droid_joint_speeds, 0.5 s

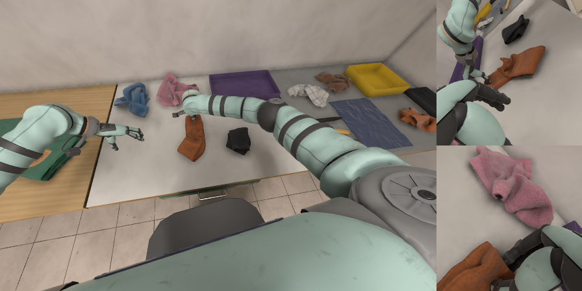R joints 69 19 -72 59 56 -72 91, 610 -37 834, -3 0 -100, 100 -8 -3, 15, tips 12 23 105, 17 49 106, 4 52 105. L joints 39 60 -35 102 113 -77 -19, 459 221 927, 0 0 -100, -26 97 0, 79, tips 13 7 104, 18 -86 105, 3 -85 105. Torso joints 286. Base. Head -15 55. Camera 104 -17 1398, 48 -15 -86, -26 -97 2

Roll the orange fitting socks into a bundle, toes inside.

[-0.01, 0.02, 0.00, 0.05, -0.01, -0.03, 0.04, 1.00, 0.002, 0.013, 0.001, 0.000, -0.015, -0.002, 0.000, -0.014, 0.000, 0.00, 0.00, 0.00, 0.00, 0.00, 0.00, 0.00, 0.02, 0.000, 0.000, 0.000, 0.000, 0.000, 0.000, 0.000, 0.000, 0.000, 0.000, 0.000, 0.000, 0.000, 0.00, 0.00]
